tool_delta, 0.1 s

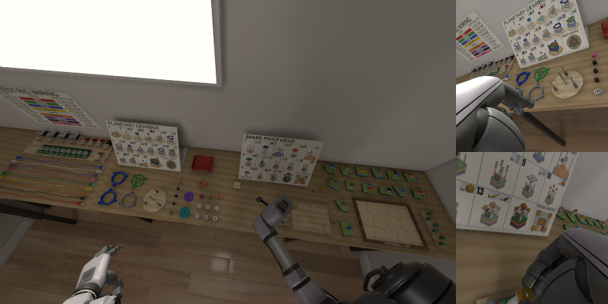R 249 855 209, 0 100 -1, 77 1 64, 14, tips 14 31 124, 22 62 126, 5 60 125, -12 43 56, -28 40 51. L -381 690 -34, 0 100 0, 47 0 -88, 96, tips 15 12 123, 26 -105 124, 5 -106 125, -16 -106 122, -40 -102 103. Base. Head -28 58. Camera 961, 0 85 53, 100 0 0

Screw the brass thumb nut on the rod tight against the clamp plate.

R500500499500501443509t500497500i501506499m500505500r500499505l500499503 L500500500
